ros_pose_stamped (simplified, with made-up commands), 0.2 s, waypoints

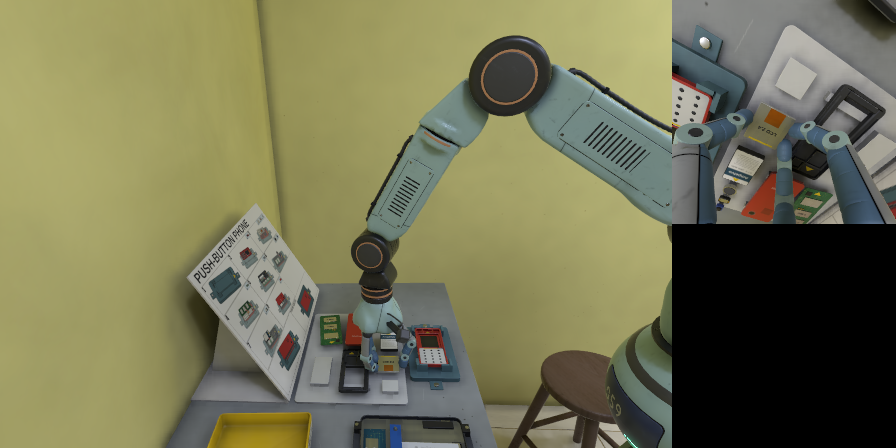R 458 -129 21, 0 0 -100, 100 0 0, 34, tips 0 -47 147, 11 8 147, -12 8 147. Base. Camera 449 570 573, 11 -93 -34, -99 -9 -6
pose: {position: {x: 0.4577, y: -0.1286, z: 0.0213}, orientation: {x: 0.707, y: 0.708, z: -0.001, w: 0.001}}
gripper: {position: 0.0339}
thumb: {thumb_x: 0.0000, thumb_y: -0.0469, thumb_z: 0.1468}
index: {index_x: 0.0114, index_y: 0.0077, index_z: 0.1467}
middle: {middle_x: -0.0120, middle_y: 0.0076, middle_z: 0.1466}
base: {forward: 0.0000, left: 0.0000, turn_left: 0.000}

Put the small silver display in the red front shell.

pose: {position: {x: 0.4577, y: -0.1285, z: 0.0243}, orientation: {x: 0.707, y: 0.708, z: 0.002, w: -0.002}}
gripper: {position: 0.0194}
thumb: {thumb_x: 0.0000, thumb_y: -0.0420, thumb_z: 0.1470}
index: {index_x: 0.0109, index_y: 0.0053, index_z: 0.1463}
middle: {middle_x: -0.0117, middle_y: 0.0053, middle_z: 0.1463}
base: {forward: 0.0003, left: -0.0001, turn_left: 0.000}
